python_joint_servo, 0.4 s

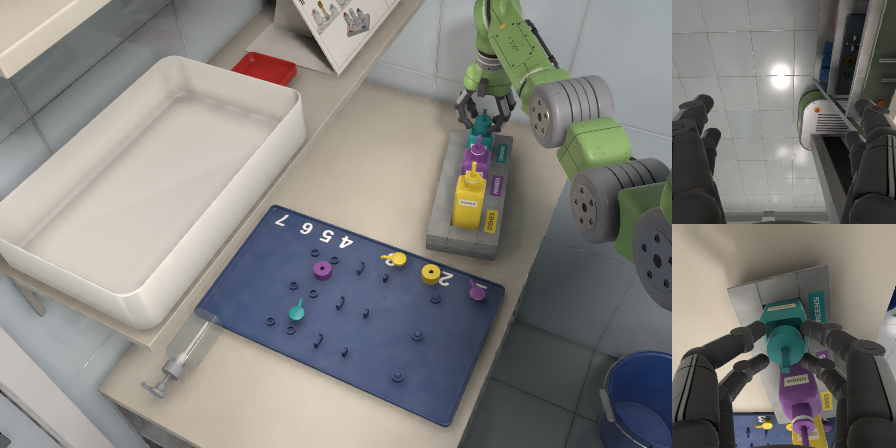R joints 50 61 20 11 143 112 -91, 486 -677 977, 0 0 -100, -100 -7 0, 31, tips 19 -23 146, 18 23 146, -18 23 146, -18 -24 146. L joints 23 -17 87 41 56 -143 124, 468 359 963, 0 0 -100, 0 -100 0, 126, tips 18 74 147, 18 -74 147, -18 -74 147, -18 74 147. Torso joints 740. Base. Camera 189 321 1873, 37 -52 -77, -86 -51 -7
right.servo_j([0.870, 1.071, 0.340, 0.198, 2.498, 1.963, -1.587])
right.gripper.move(0.031)
right.move_thumb(0.019, -0.023, 0.146)
right.move_index(0.018, 0.023, 0.146)
right.move_middle(-0.018, 0.023, 0.146)
right.move_ring(-0.018, -0.024, 0.146)
left.servo_j([0.398, -0.305, 1.521, 0.714, 0.984, -2.500, 2.156])
left.gripper.move(0.126)
left.move_thumb(0.018, 0.074, 0.147)
left.move_index(0.018, -0.074, 0.147)
left.move_middle(-0.018, -0.074, 0.147)
left.move_ring(-0.018, 0.074, 0.147)
torso.move(0.740)
base.move(0.000, 0.000, 0.000)

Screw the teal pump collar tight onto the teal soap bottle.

right.servo_j([0.871, 1.075, 0.335, 0.198, 2.498, 1.962, -1.591])
right.gripper.move(0.022)
right.move_thumb(0.019, -0.018, 0.146)
right.move_index(0.018, 0.019, 0.146)
right.move_middle(-0.018, 0.019, 0.146)
right.move_ring(-0.018, -0.020, 0.146)
